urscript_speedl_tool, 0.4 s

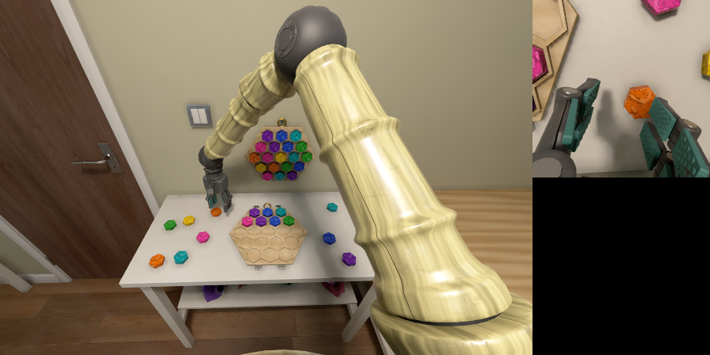R -194 594 619, 0 100 0, -94 0 33, 57. Base. Head -13 36. Camera 660, 0 59 81, 100 0 0

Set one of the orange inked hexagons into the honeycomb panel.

speedl(in_tool([0.011, 0.066, 0.024, 0.00, -0.01, 0.15]), a=5)
rq_move(124)
set_base([0.000, 0.000, 0.000])
set_head([0.00, 0.00])
